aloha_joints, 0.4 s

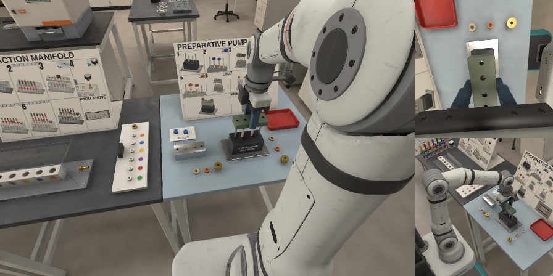R joints 9 2 117 -1 61 -101, 449 -61 993, 0 -1 -100, -100 -4 0, 44. Torso joints 393. Camera 2 139 1423, 67 -9 -74, -14 -99 0
[0.151, 0.032, 2.042, -0.010, 1.066, -1.755, 0.40, 0.393]

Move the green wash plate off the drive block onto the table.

[0.289, 0.029, 1.960, -0.009, 1.151, -1.894, 0.34, 0.393]
